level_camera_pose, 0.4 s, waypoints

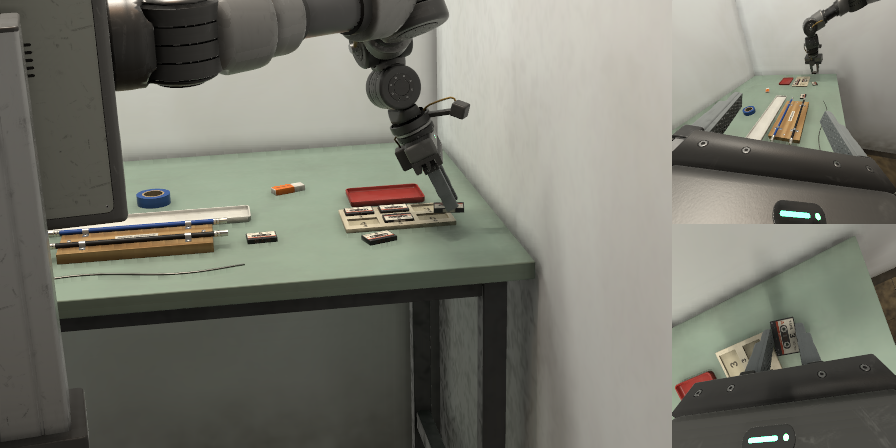R 164 572 1752, 42 91 -3, -8 0 -100, 32. L -601 404 1636, 90 7 42, 37 34 -86, 110. Camera 631, -1 33 94, 100 4 0
R541643688542591497492500400032 L350601659590507542537534414110

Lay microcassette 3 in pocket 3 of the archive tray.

R536645710542590503506501400000
